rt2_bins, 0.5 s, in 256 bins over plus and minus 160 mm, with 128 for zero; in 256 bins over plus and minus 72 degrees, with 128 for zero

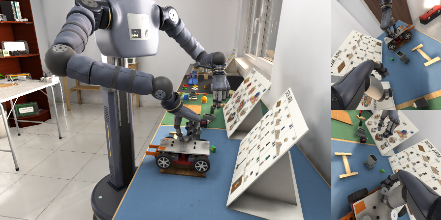R 518 -122 855, -1 -1 -100, 30 95 -1, 17, tips 15 31 124, 24 63 126, 6 63 125, -10 41 57, -22 41 52. L 449 169 895, 0 0 -100, -67 74 0, 37, tips 14 -20 125, 23 -73 125, 7 -73 125, -10 -40 66, -21 -39 59. Base. Camera 995 -687 1216, -68 66 -33, 70 72 0

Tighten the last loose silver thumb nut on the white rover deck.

0 127 130 128 128 128 58 250 128 128 128 128 129 128 128 129 128 127 129 127 128 128 128 128 128 128 128 128 128 155 128 128 128 128 128 128 128 128 128 128 128 128 128 128 128 128 128 128
